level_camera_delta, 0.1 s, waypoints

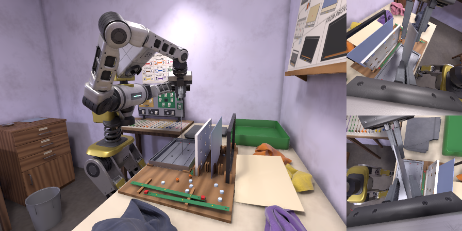R 36 69 871, 2 87 50, 100 0 -5, 26. L 41 92 954, -4 67 -74, -100 -1 4, 2. Base. Camera 401, -1 20 98, 100 4 0

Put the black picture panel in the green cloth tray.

R500499499501499499499 L500498499499500499498 B500500500
